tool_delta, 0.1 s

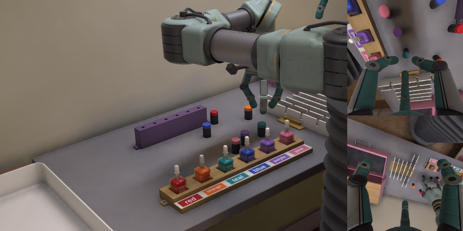R 415 317 1237, 0 100 0, -92 0 -40, 142, tips 0 -82 147, 71 41 147, -71 41 147. L 196 528 1214, 0 100 -1, -80 1 60, 34, tips 0 25 146, 22 -12 146, -22 -13 146. Base. Camera 616, -3 41 91, 100 6 0

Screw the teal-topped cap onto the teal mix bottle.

R500500500500500500500 L499503524500499497499t500500500i500500500m500500500
